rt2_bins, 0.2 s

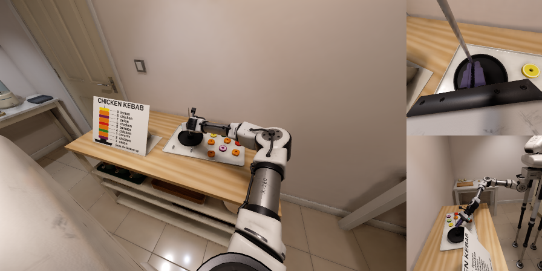R 819 476 110, 59 56 -58, 69 -72 0, 5. Base. Camera 244 43 608, 67 39 -63, 50 -86 0

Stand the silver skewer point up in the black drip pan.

0 128 128 125 128 128 128 255 128 128 128
